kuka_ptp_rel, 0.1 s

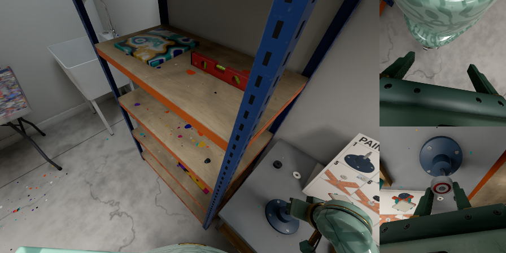R joints -29 19 6 135 38 -99 60, 266 -341 918, 36 -15 -92, 36 93 -1, 40. L joints 14 16 -130 29 -130 -9 -27, 43 249 544, -9 -24 -97, -95 33 1, 110. Torso joints 457. Base. Camera 110 4 1491, 66 3 -75, 5 -100 0

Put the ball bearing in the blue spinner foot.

R: PTP_REL {A1 1.25, A2 -0.11, A3 -0.26, A4 -0.60, A5 0.33, A6 -0.82, A7 0.17}
R: GRIP(30.7)
L: PTP_REL {A1 0.04, A2 -0.03, A3 -0.15, A4 -0.04, A5 0.01, A6 -0.05, A7 0.17}
